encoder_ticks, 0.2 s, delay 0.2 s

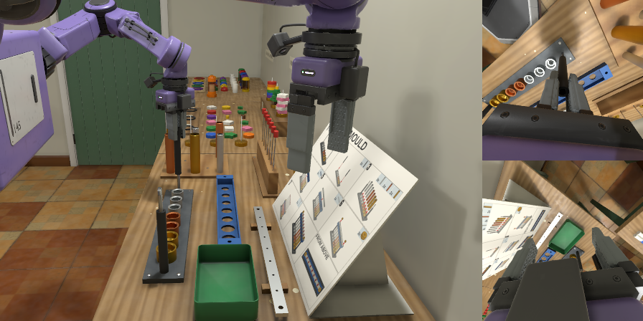R joints 135 31 32 62 104 104 -153, 601 -349 329, 0 0 -100, -77 -64 0, 94. L joints 130 55 50 122 -48 -88 31, 422 215 188, 0 0 -100, 79 61 0, 17. Torso joints 760. Base. Camera 408 -809 498, 17 92 -35, 98 -18 2
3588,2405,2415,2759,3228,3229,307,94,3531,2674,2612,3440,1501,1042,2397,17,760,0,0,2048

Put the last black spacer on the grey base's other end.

3588,2405,2415,2757,3228,3230,305,94,3448,2660,2591,3437,1389,1128,2391,8,760,0,0,2048
